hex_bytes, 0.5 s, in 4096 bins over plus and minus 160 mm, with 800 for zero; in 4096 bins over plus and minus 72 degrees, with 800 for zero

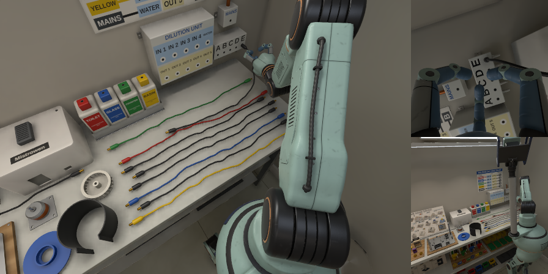R 218 541 776, -19 15 97, -68 69 -24, 27, tips 0 -22 133, 18 11 133, -19 10 133. Base. Head -32 58. Camera 695, 0 85 53, 100 0 0

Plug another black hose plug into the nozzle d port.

84B8856FC8EC923B4CCE2800800800800800800800800800800800800800800
